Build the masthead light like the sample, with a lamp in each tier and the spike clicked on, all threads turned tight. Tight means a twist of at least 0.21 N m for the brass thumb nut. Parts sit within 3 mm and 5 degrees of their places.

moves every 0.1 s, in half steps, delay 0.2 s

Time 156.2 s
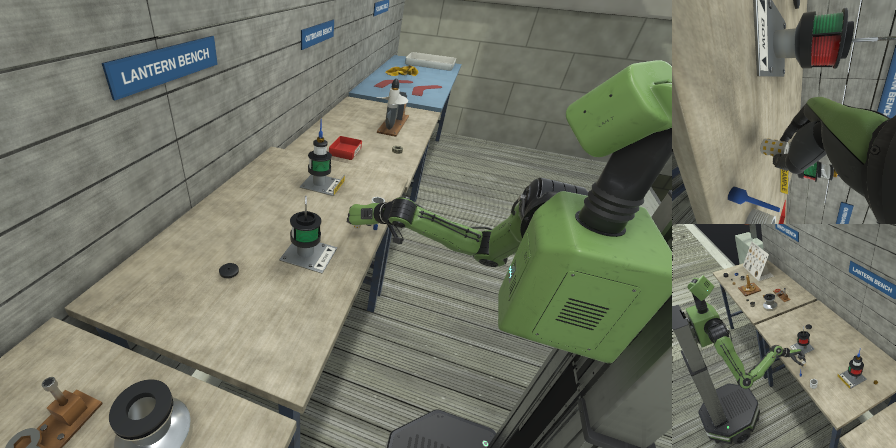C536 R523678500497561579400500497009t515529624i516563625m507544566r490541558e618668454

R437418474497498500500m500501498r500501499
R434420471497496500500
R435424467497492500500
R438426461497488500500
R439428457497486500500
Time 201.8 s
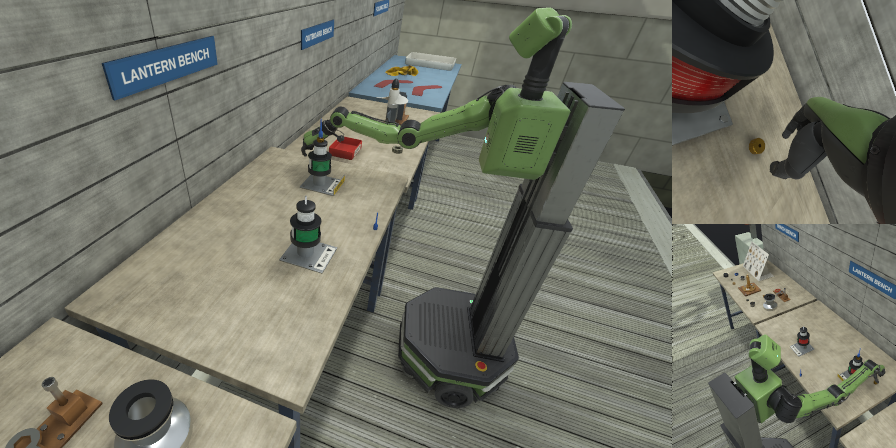C536 R478679618496593537401501486027t515518624i515576625m506544575r490540566e576638588

hold
hold
hold
hold
hold
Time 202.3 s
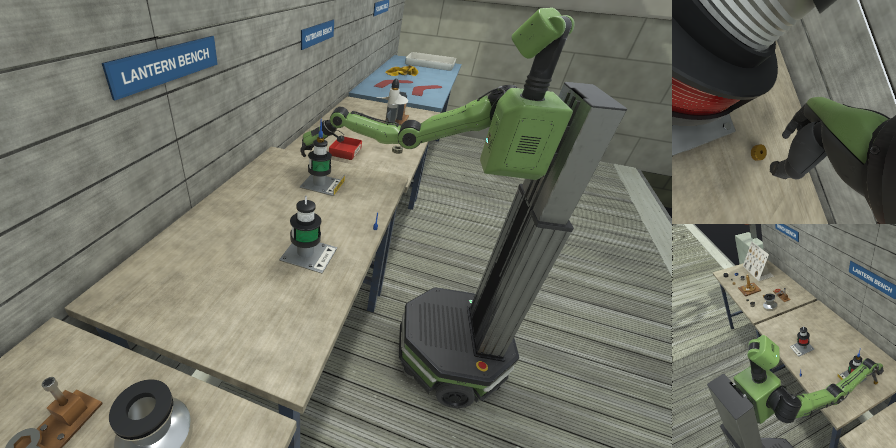C536 R478678615494593537401500484027t515518624i515576625m506544575r490540566e575638587

hold
R499500501500500500500
hold
hold
hold
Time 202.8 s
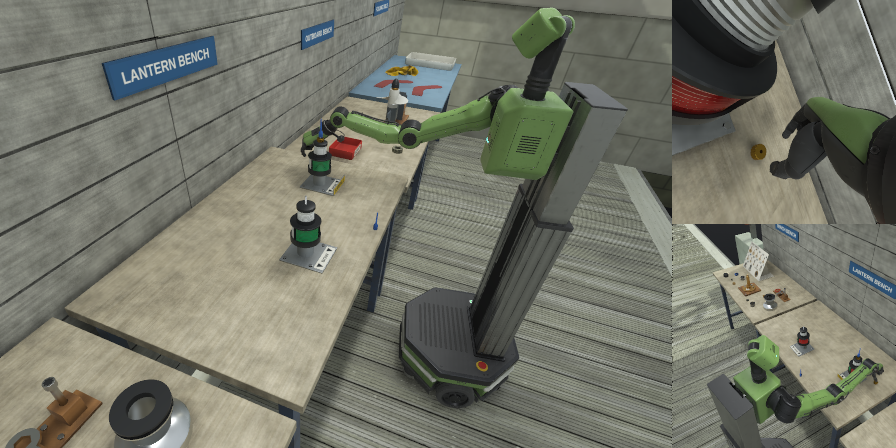C536 R478678615494593537401500485027t515518624i515576625m506544575r490540566e575638587

hold
hold
R500500497
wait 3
R500512500t500503500i500498500
R500524500t500508499i500493499m500500498r500500498
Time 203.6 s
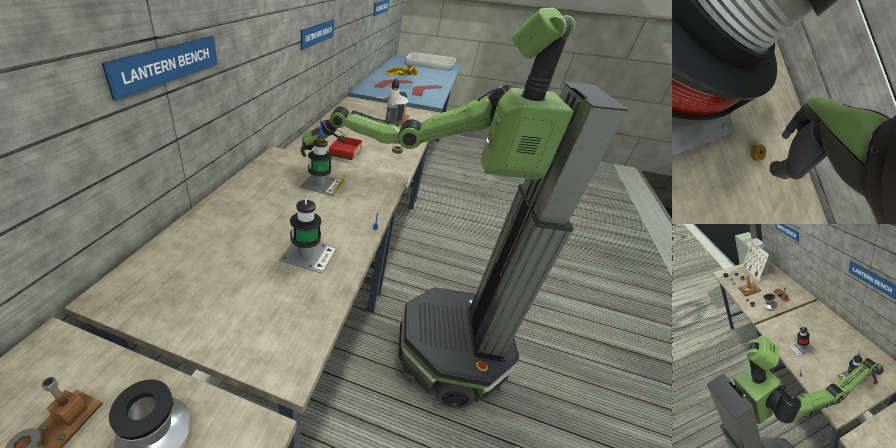C536 R478678615494593537401500484027t515518624i515576625m506544575r490540566e575638587

R501538499t500502500i500498500m500499500r500500499
R500546497r500500501
R500540497m500500501r500500501
R500526500
R500514500
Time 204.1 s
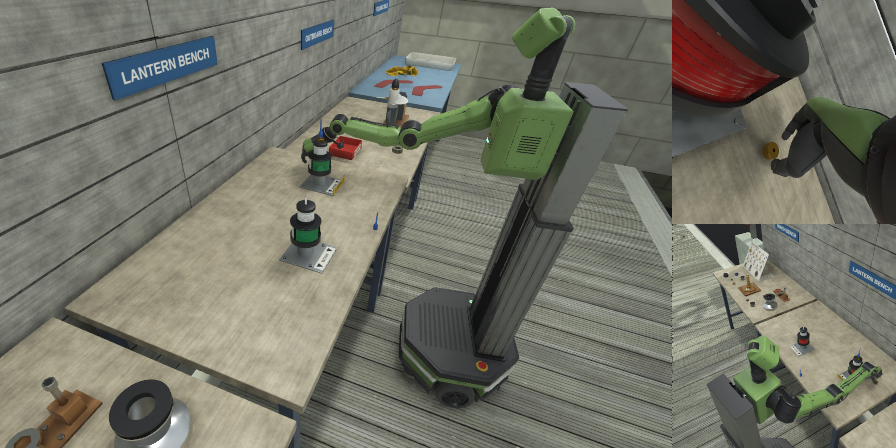C536 R478685614494593537401500484022t515521624i515573625m507543574r490540565e575639586

R500508500
R500504500
hold
hold
R500498500500500500500
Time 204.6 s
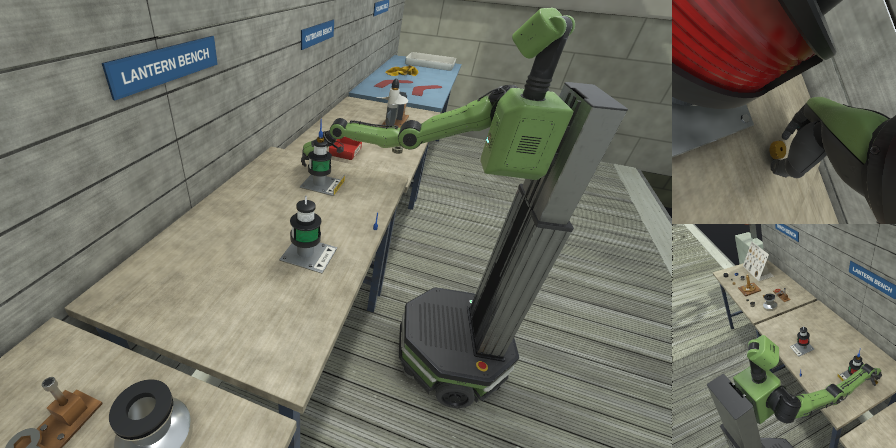C536 R478690615494593537401500484023t515520624i515574625m507544574r490540566e575638586

hold
R499500499
Rt500505500i500495500
R500502500
Rt500505500i500495500
R500504500t500504500i500495500
R500504500t500503500i500495500
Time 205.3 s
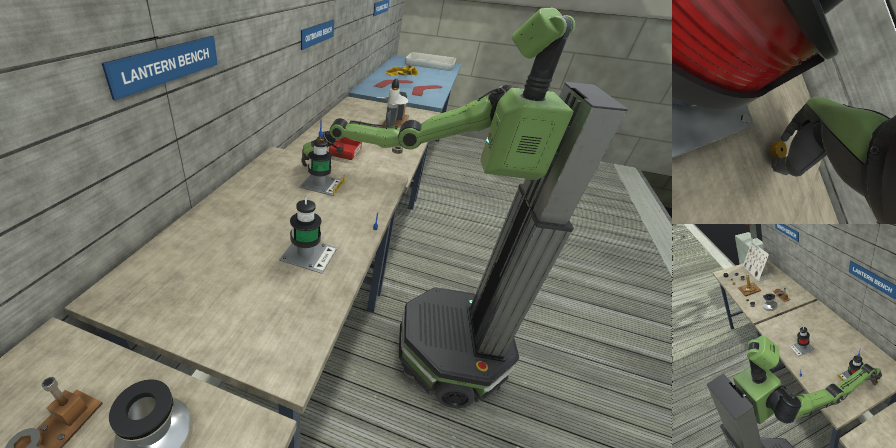C536 R478690615494593537401500484017t515524624i515570625m507544574r490540566e575638586

Rt500504500i500495500
Rt500502499i500498499
Rt501506498i501494498m500500498r500500498
Rt501510497i501490497m500500497r500500497
Rt501511497i501490497m500500497r500500497
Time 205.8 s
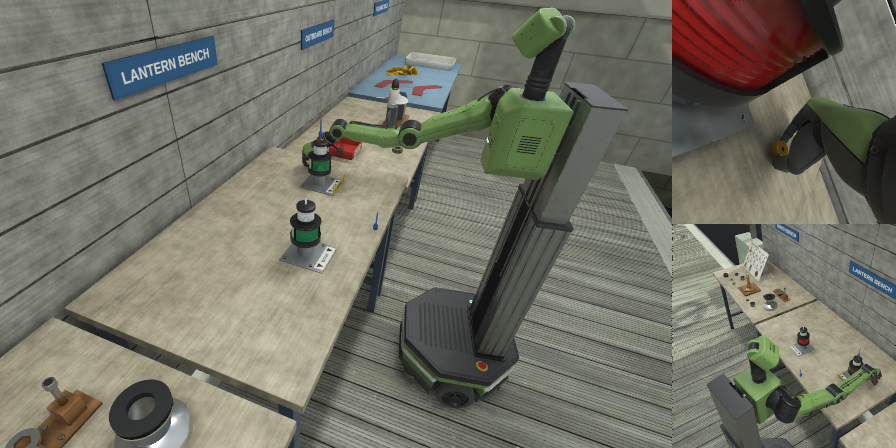C536 R478690615494593537401500484013t515527624i515566626m507544574r490540566e575638586

Rt501510498m500500497r500500497
Rm500500497r500500497
Rm500500497r500500497
Rm500500497r500501497
hold
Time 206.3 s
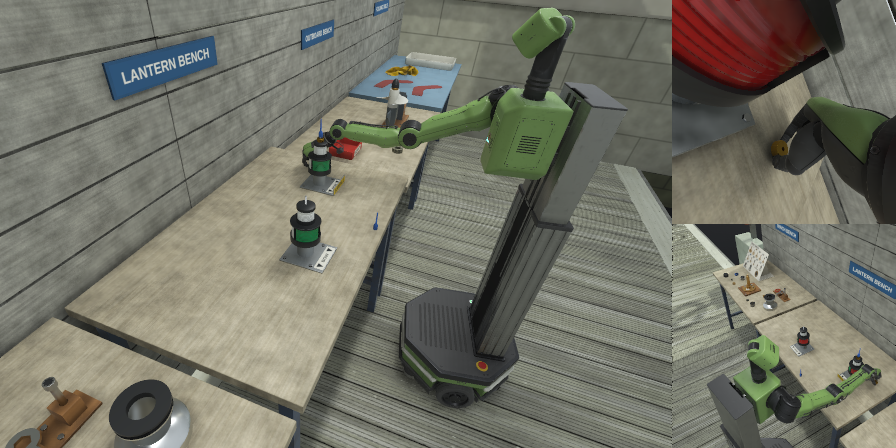C536 R478690615494593537401500484012t515527624i515565625m507544569r490540561e575638586

R500494500m500500497r500501497
R500484500
R501474501m500500497r500501498
R503466508500502500500
R509466525500506503500
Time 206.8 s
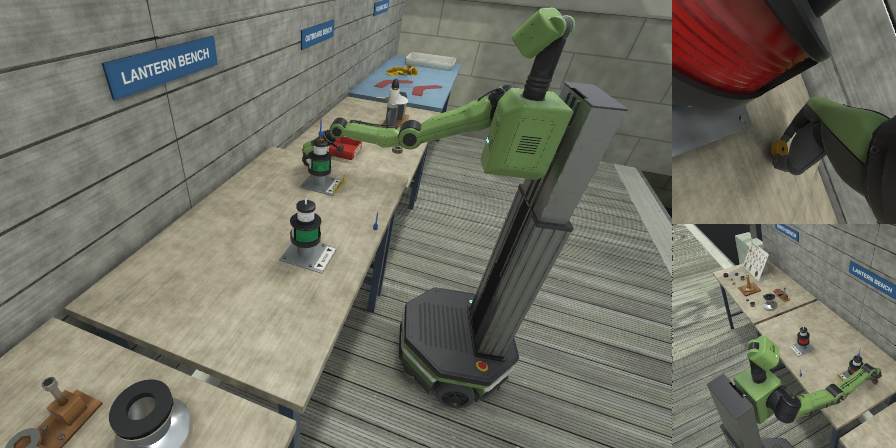C536 R478688615494593537401500484012t515527624i515565625m507544565r490542557e575638586

R520472546500514506500m500501499r500501500
R523482554499516504500
R520488546500512503500
R514496529500508503500
R506500511
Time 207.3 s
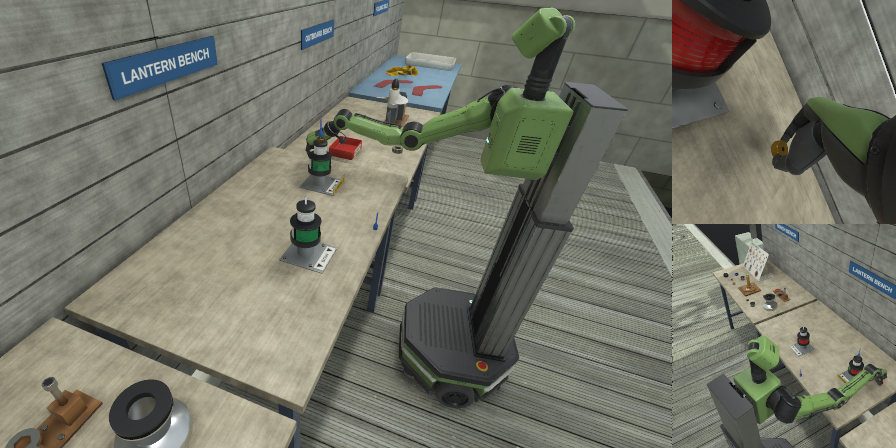C536 R482681624495593537400497494012t515527624i515565625m507545563r490543556e578641590

hold
R501498501
hold
hold
R500498500
R500490500e500490500
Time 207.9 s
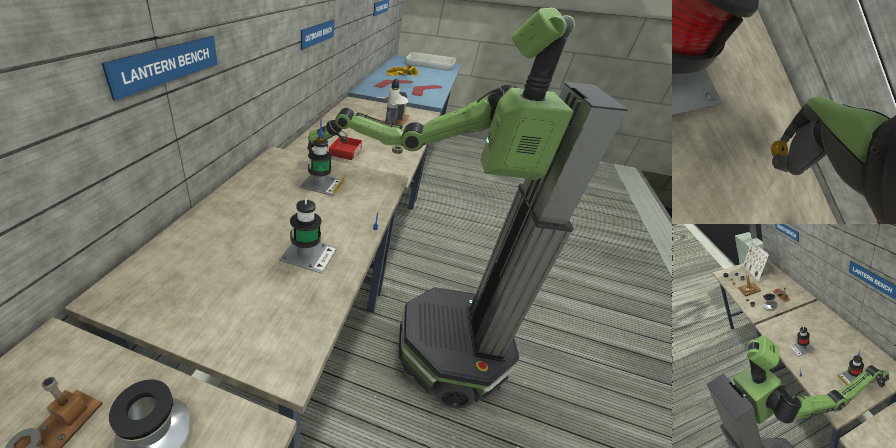C536 R483681627495592538400496496012t515527624i515565625m507545563r490543556e579643592

R500480500e500478500
R500470500e500470500
R500462500e500464500
R500454500e500460500
R500446500e499456501
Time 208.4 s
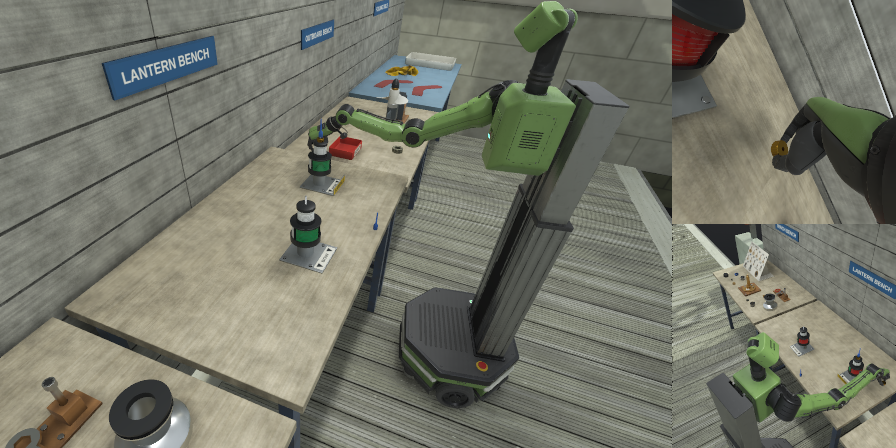C536 R483676627495592538400496496012t515527624i515565625m507545563r490543556e579639592

R501450499e500456500
R501452499t500511498e500456500
R501458499e500456500
R500458500e500456500
R500458500e500456500
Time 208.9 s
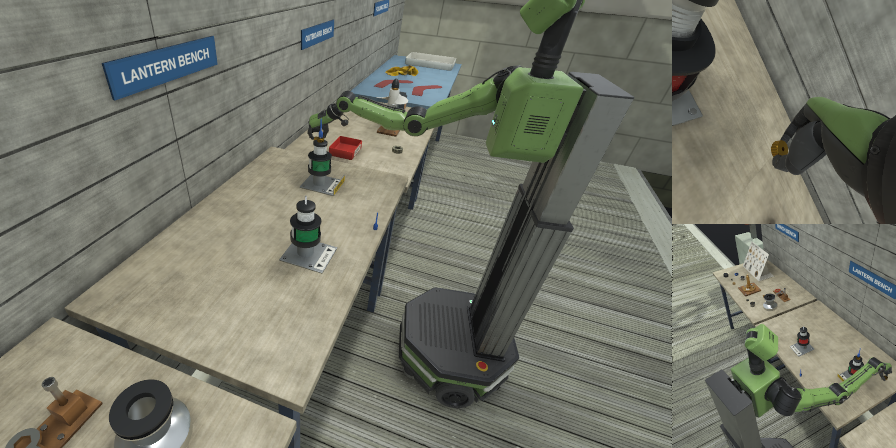C536 R483662627495592538400496496012t515528624i515565625m507545563r490543556e579627592

R500456500e500456500
R500454500e500456500
R500454500e500458500
R500458500e500460500
R500462500e500460500
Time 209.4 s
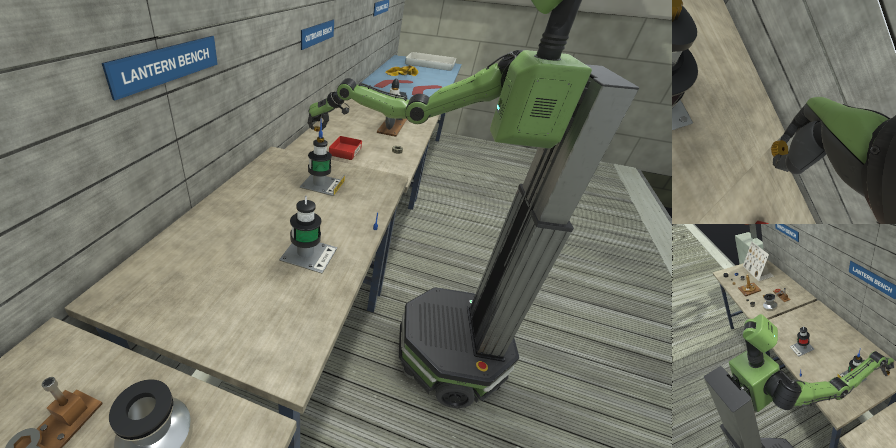C536 R483651627495592538400496496012t514528624i515565625m507545563r490543556e579615592

R500460500e500460500
R500458500e500460500
R501460499e500460500
R501458499e500458500
R500456500e500456500
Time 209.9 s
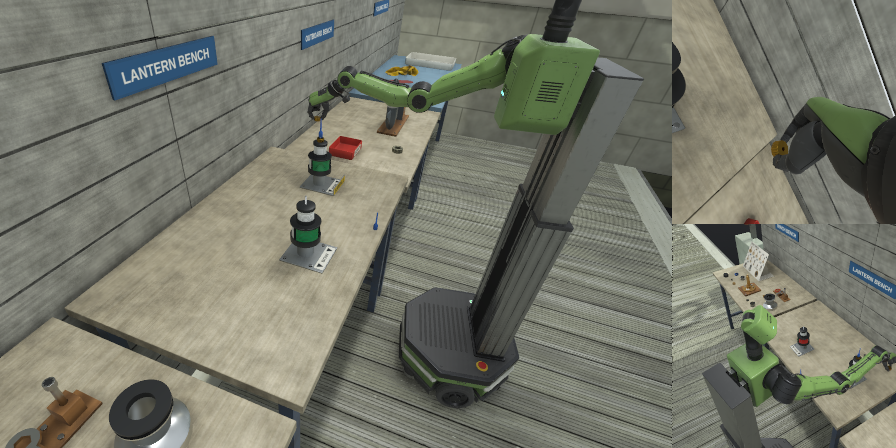C536 R483640627495592538400496496012t514528624i515565625m507545563r490543556e579604592

R500456500e500456500
R500456500e500456500
R500456500e500458500
R500458500e500460500
R500466500e500462500
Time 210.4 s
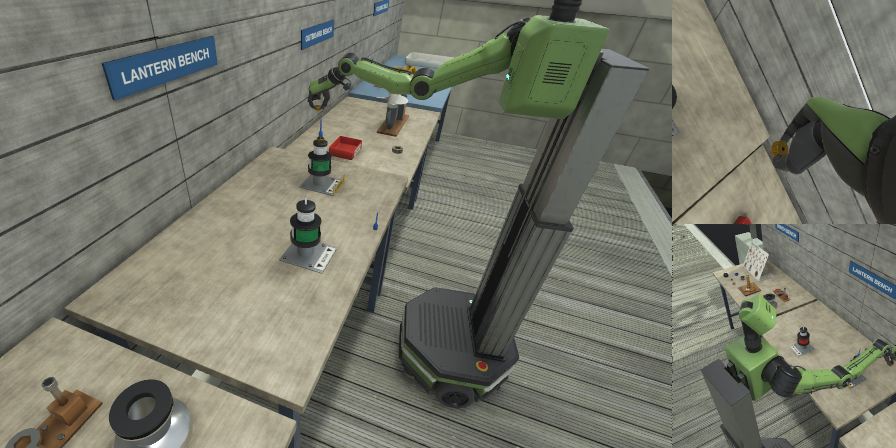C536 R483628627495592538400496496012t514528624i515565625m507545563r490543556e579592592

R500474500e501464499
R501484499e501476499
hold
hold
hold
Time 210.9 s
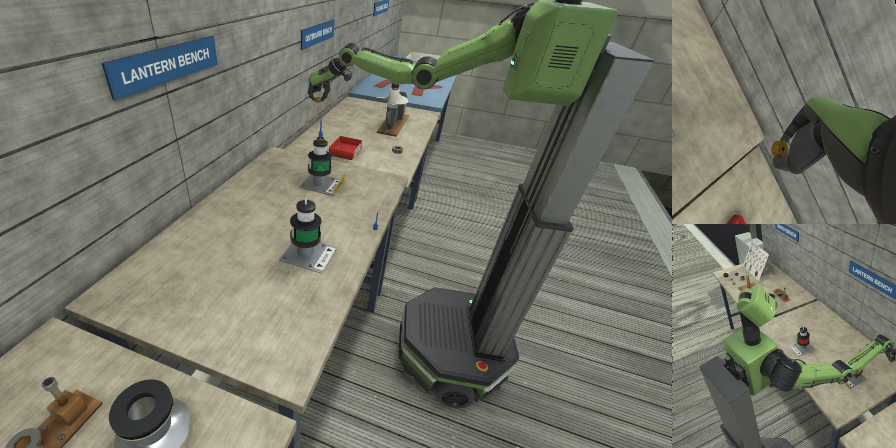C536 R483621627495592538400496496012t514528624i515565625m507545563r490543556e579582592

hold
hold
B500500502
Rt502511497 B500500507
R500498500 B500500515
B500500523
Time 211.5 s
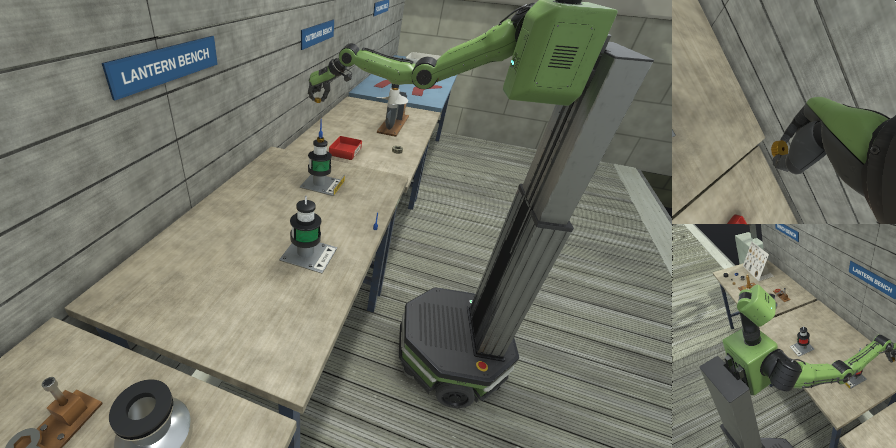C536 R483621627495593538400496496012t514528624i515565625m507545563r490543556e579582592

R497498497 B500500531
B500500537
R500498497 B500500544
B500500549
B500500555
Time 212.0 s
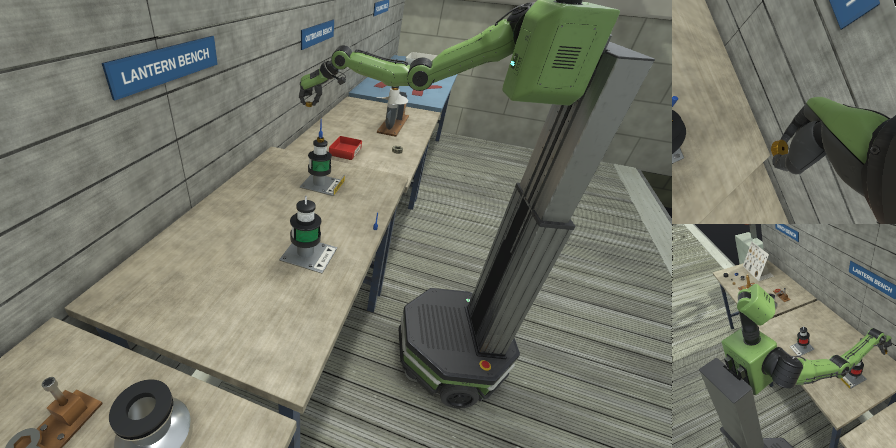C536 R475621612492593537401496488012t515528624i515565625m507545563r490543556e573582584

R500500497 B500500561
B500500566
R500498497 B500500570
B500500574
B500500577
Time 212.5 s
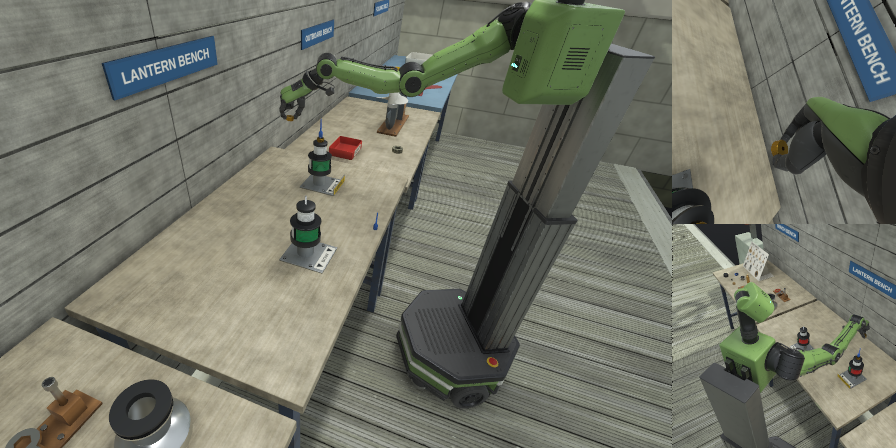C536 R459621568484593534406496466012t515528624i515565625m507545563r490543556e561582565

R501498499 B500500580
B500500582
B500500583
B500500584
B500500584
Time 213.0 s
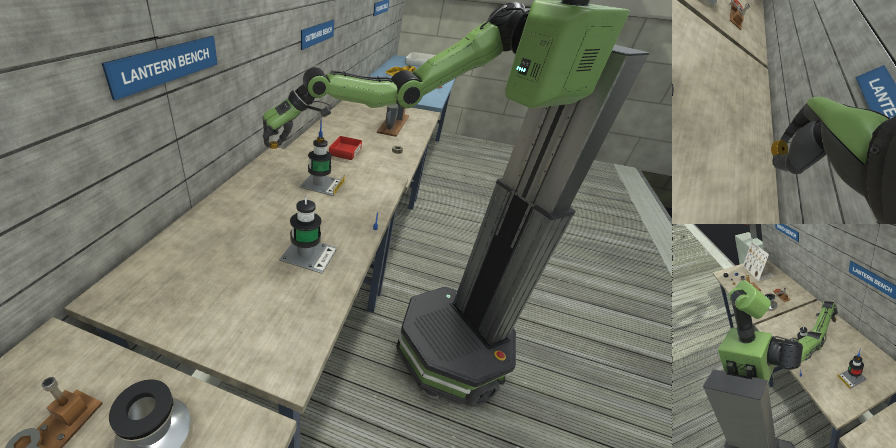C536 R454621508474593528420496440012t515528624i515565625m507545563r490543556e553582535

R501498499 B500500583
B500500582
B500500580
B500500577
B500500574
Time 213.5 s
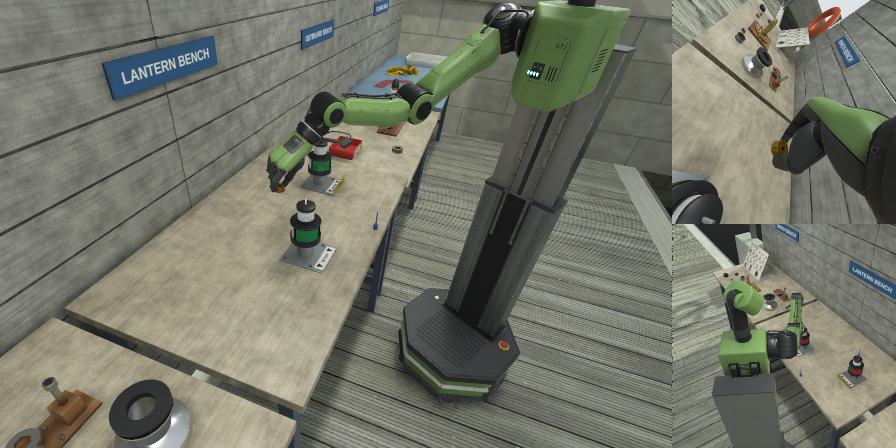C536 R468621445467593518443496418012t515528624i515565625m507545563r490543556e554582502

B500500570
B500500565
B500500560
R500500503 B500500554
B500500548
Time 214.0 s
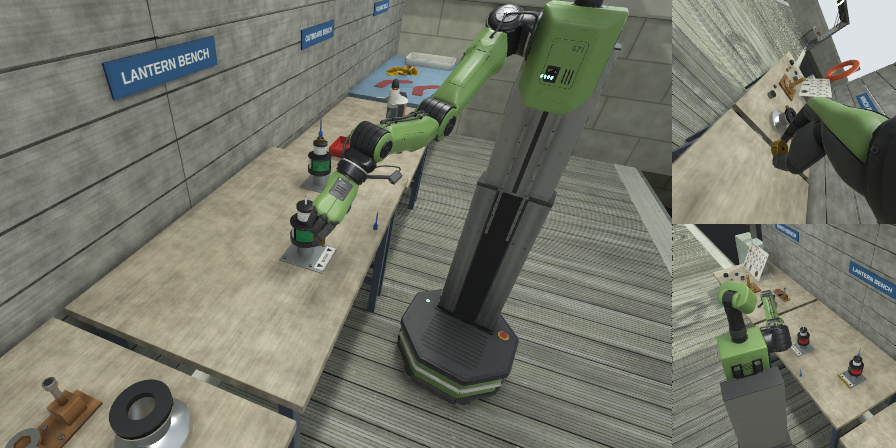C536 R496621397463593509467496406012t515528624i515565625m507545563r490543556e563582474

B500500542
R500498500 B500500536
B500500529
B500500522
R499498501t500510497 B500500514
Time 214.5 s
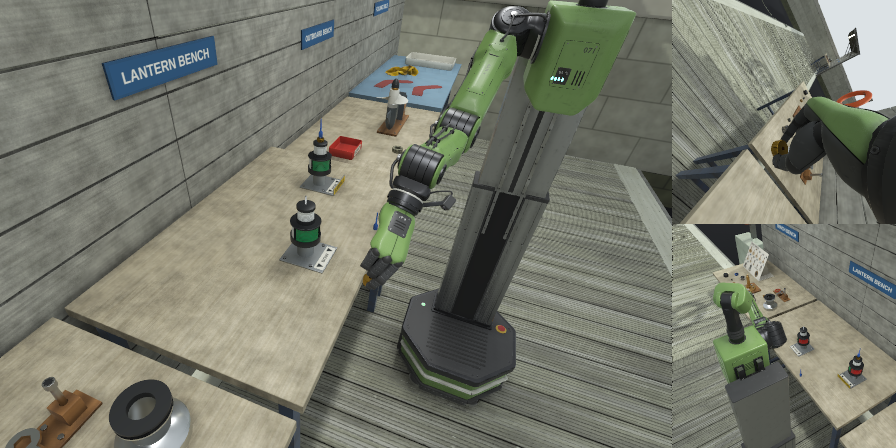C536 R521621371462593502484496401012t515528624i515565625m507545563r490543556e573582459

R497498503 B500500506
hold
hold
hold
hold
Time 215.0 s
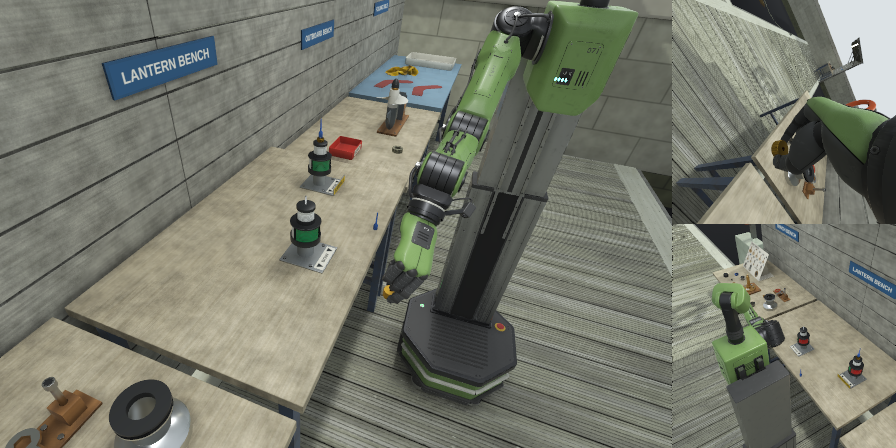C536 R527621365462592501489496401012t514528624i515565625m507545563r490543556e576582455

R489510517501508496500
R473520538504516493500
R458530559507524490500
R452536572507530487500
R449538581508534488500
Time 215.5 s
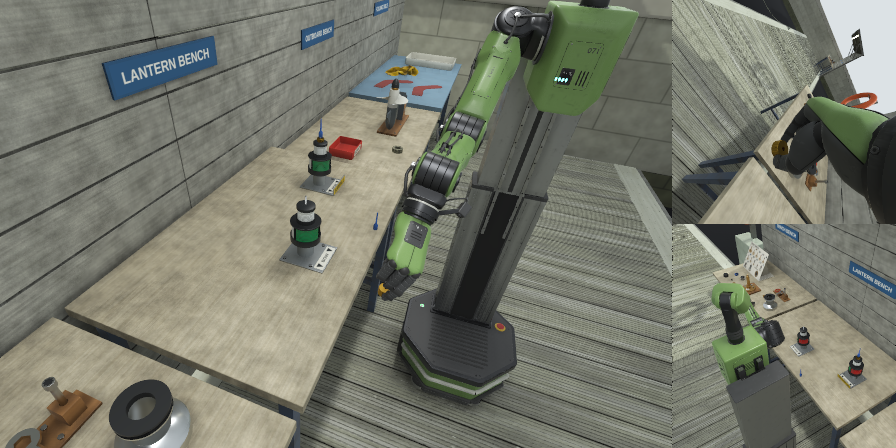C536 R526622367464593503485497401012t514528624i515565625m507545563r490543556e574584457

R452532581508534488500
R453528579507534490500
R453526582508534491500
R453524585507536493500
R456520585507536493500
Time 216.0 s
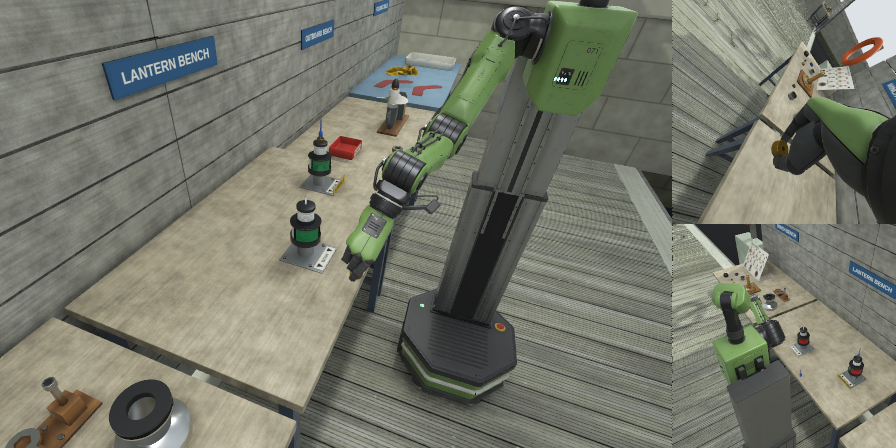C536 R513632388477596518457506410012t514528624i515565625m507545563r490543556e567589467

R459516585507536496500
R461512586506536497500
R462510585507536498500
R463506583506536500500
R465504585504536501500
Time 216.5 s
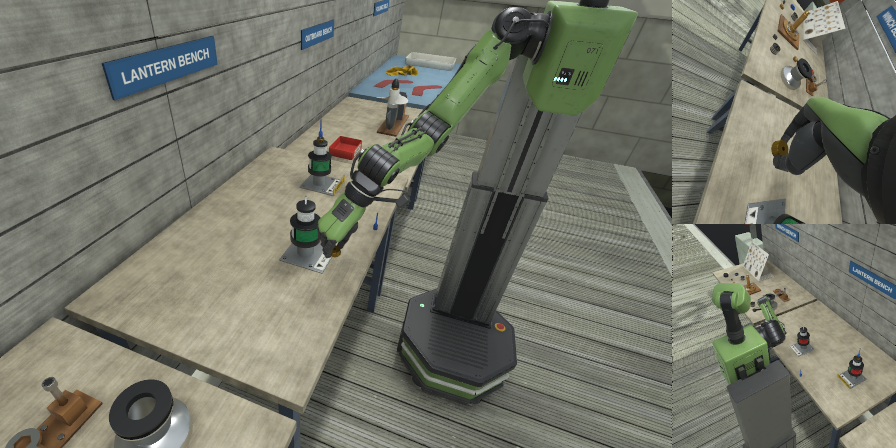C536 R502638411491595529430515430012t514528624i515565625m507545563r490543556e560593478

R468500585506536503500
R469496583506536503500
R470492582506536505500
R473490582504536507500
R473488579503536508500
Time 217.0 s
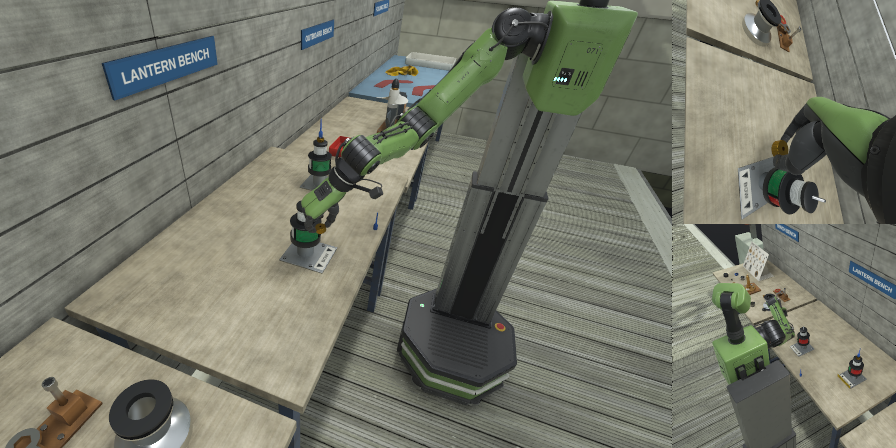C536 R493639434502594534411517458012t514528624i515565625m507545563r490543556e554594490

R474484580505534510500
R476480579505534513500
R479478576505534513500
R481478570505532513500
R485492554503522511500t502511497i502491498
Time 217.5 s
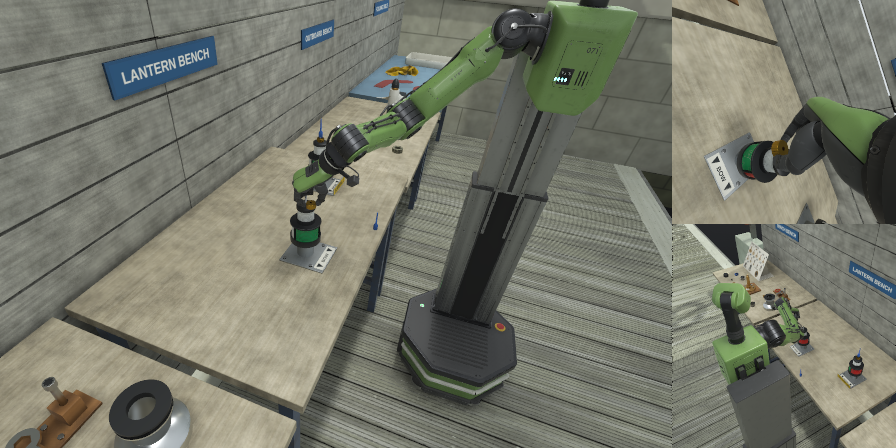C536 R485635457506593536401509494012t514528624i515565625m507545563r490543556e548593503

R491508539502510510500
R496510521
hold
hold
hold
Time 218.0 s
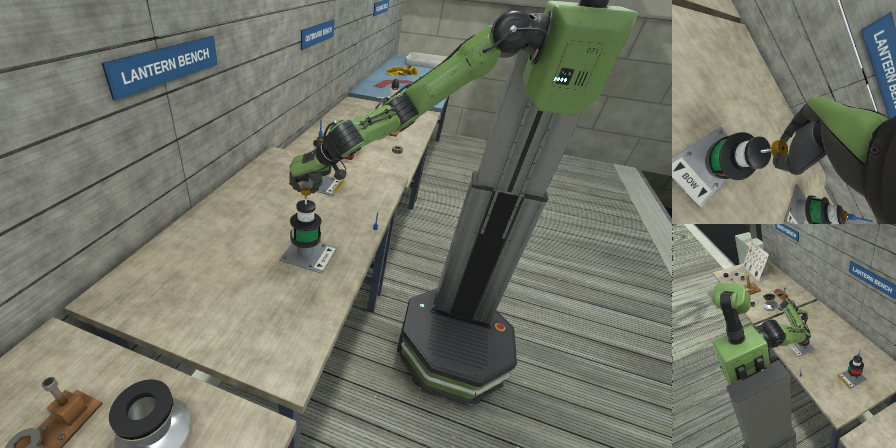C536 R481634470504593537401500511012t515529624i516566625m507545563r490543556e546592511

R501502499501496499500
R501506499504490498500
R503510500504486498500
R503510500503490500500
R500510500
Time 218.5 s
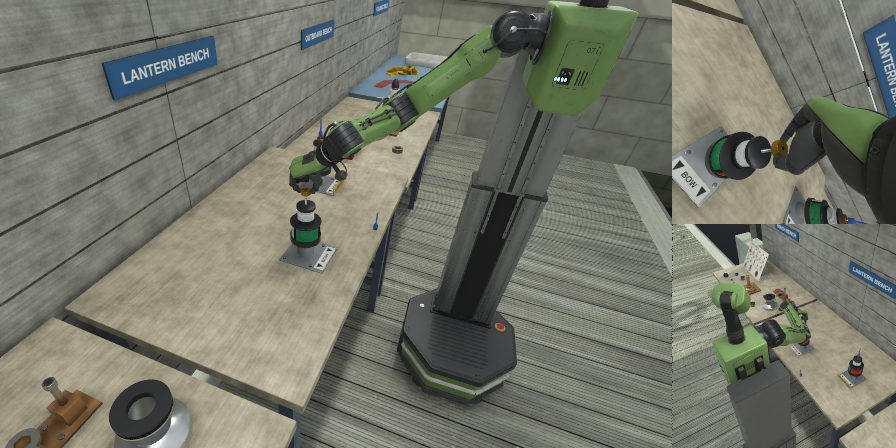C536 R481635470503592539400500508012t515529624i516566625m507545563r490543556e546592512

R500508500500498500500
R501506499500498500500
R501504499500498500500
hold
hold
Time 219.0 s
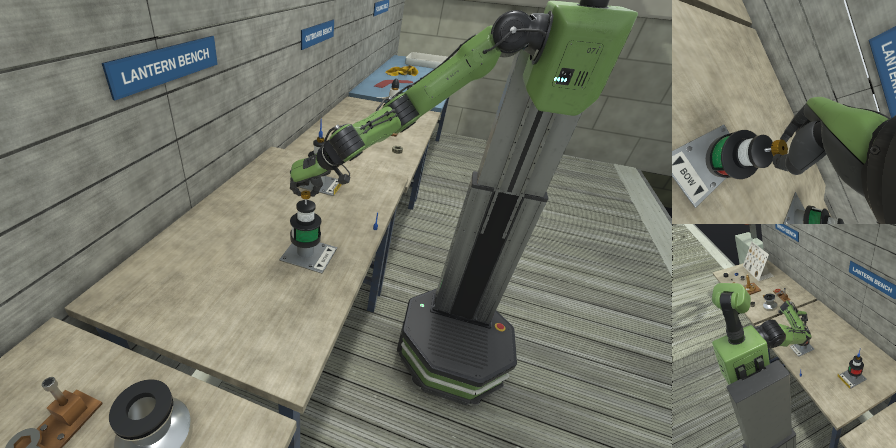C536 R481637470502592540400501503012t515529624i516566625m507545563r490543556e547593513

R503510500501494499500
R503520500501490499500
R501520501501490499500
R501514501
R501508501500496500500
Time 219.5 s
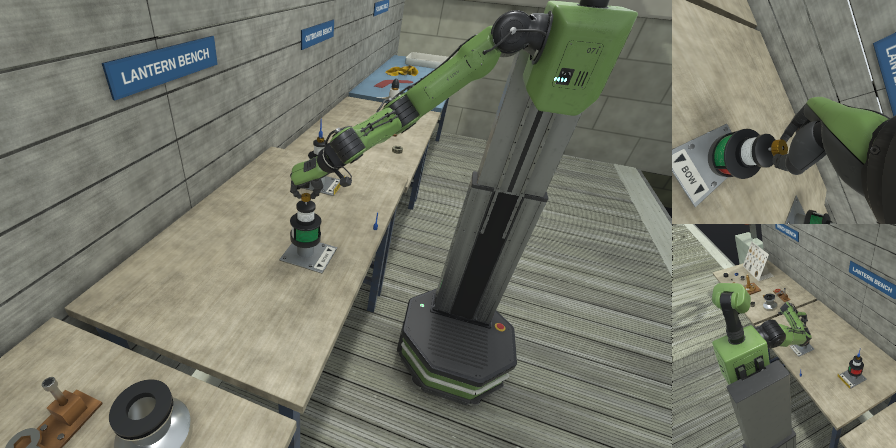C536 R482640470500591541400501498011t515529624i516566625m507545563r490543556e547594513

R500504500499500501500
R500500500493512502500
R499500501490526502500
R499500501487532502500
R499498501489532503500
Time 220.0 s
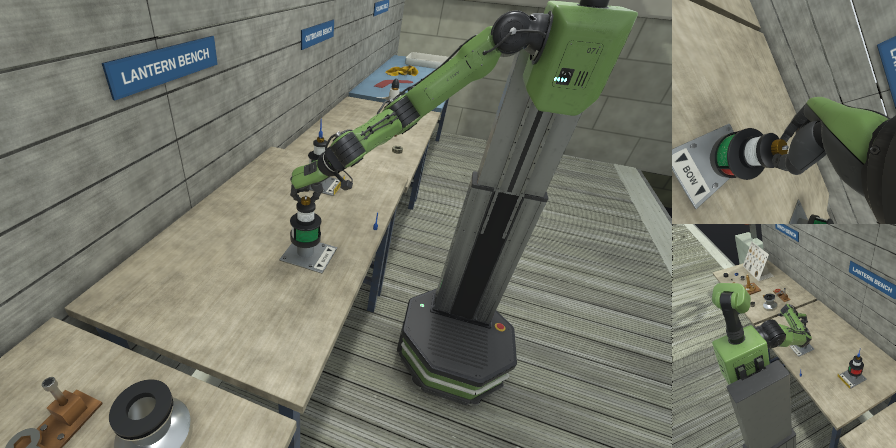C536 R482642470499592540400501497011t516529624i516566625m507545563r490543556e548594514

R497498503490532502500
R499500504490532502500
R500500503490532502500
R500498503490532505500
R499498504490532505500
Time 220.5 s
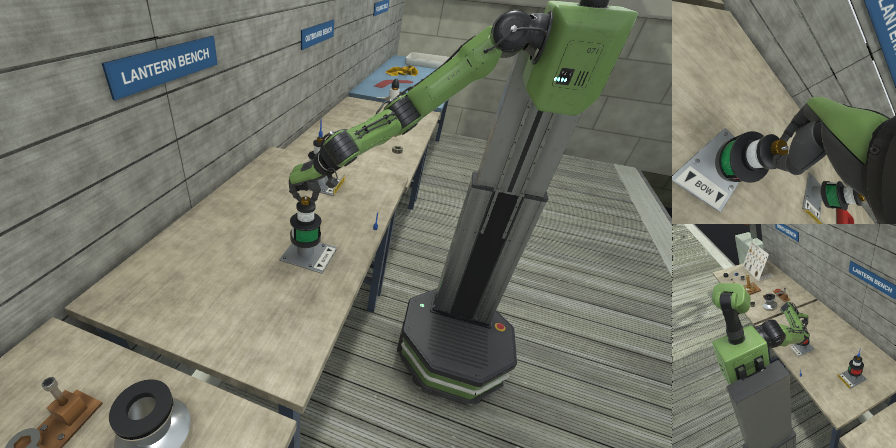C536 R481642470508596528404500528012t515529624i516566625m507545563r490543556e547593509

R500498503490532505500t503510498
R500500503490532505500
R500500503492532506500
R500498503492532506500
R502500504492532506500
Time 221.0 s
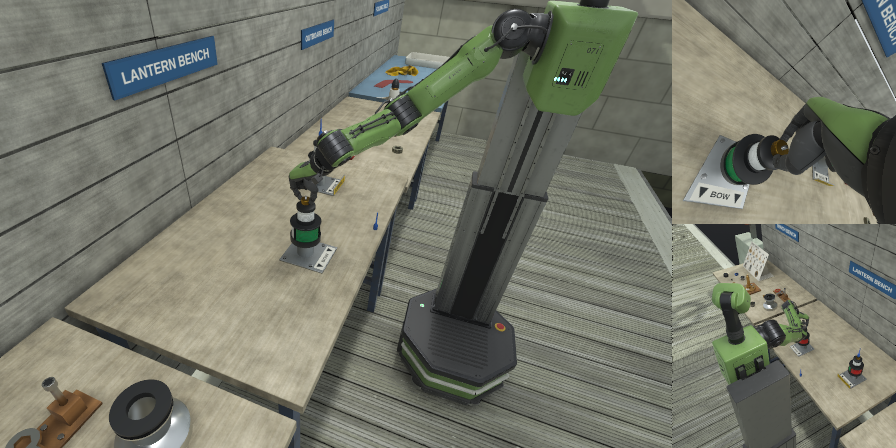C536 R481642471511598516417500556012t515528624i516565625m507545563r490543556e547591505

R500500503493532507500
R500500503493532507500
R503500503493532507500
R503500503493532510500
R503500503495532512500
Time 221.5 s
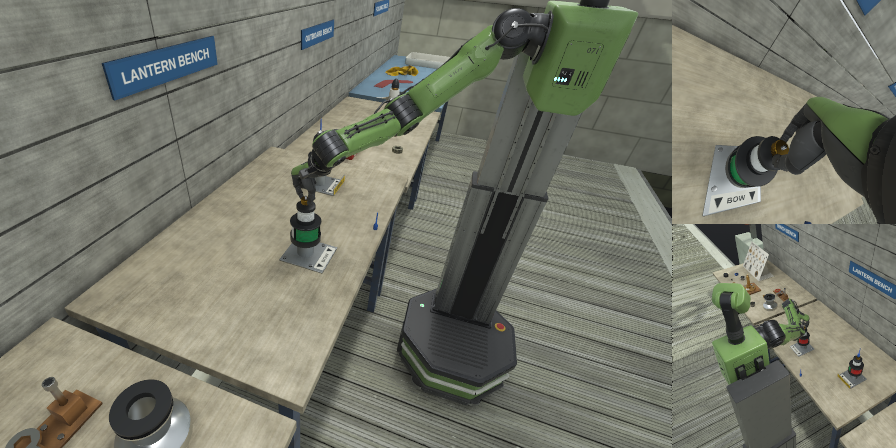C536 R481642471508600506438500578012t515528624i516565625m507545563r490543556e546590501

R503500503495530512500
R501500501496518507500
R501500501499506501500
hold
hold
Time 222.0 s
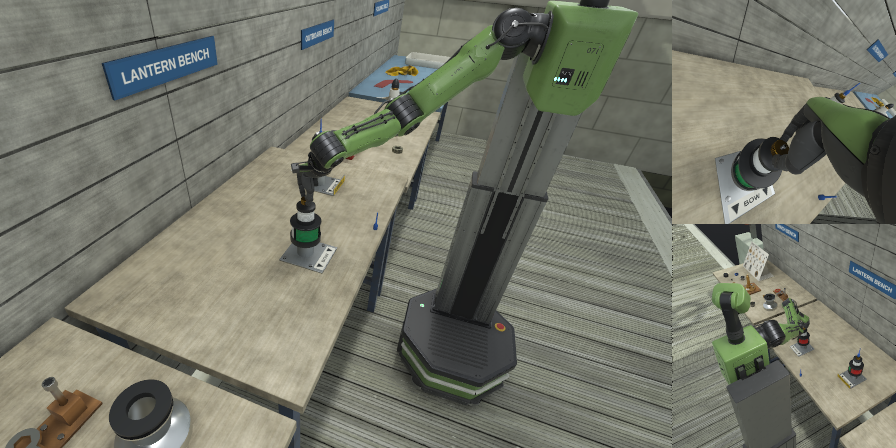C536 R482642471499600500460500592012t516528624i516565625m507545563r490543556e546589499

R503500497t501506499i500496499
R504498493499498501500t499500500i500499500
R505498491497498503500t500498500i500501500
R507500490t500496500i500501500
R507500487499498501500t500495500i500502499
R508498486499496501500t500492500i500505499m500499503r500499502
